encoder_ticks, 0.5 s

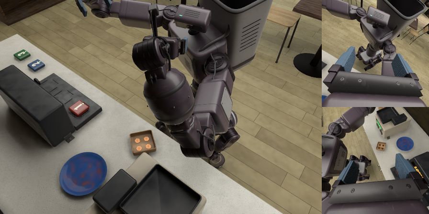R joints 98 53 -21 95 -54 90 -20, 551 -88 1401, -16 80 -57, 98 20 1, 94. L joints 84 65 0 99 -11 104 -22, 412 269 1430, -63 -66 -40, -75 65 11, 94. Torso joints 185. Camera 699 842 1879, -27 -59 -76, -91 41 1
3166,2656,1813,3127,1439,3070,1819,94,2998,2792,2047,3180,1917,3229,1798,94,185

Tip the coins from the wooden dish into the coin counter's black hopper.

3166,2656,1812,3127,1438,3070,1819,94,2963,2912,1932,3283,1710,3144,1941,94,185
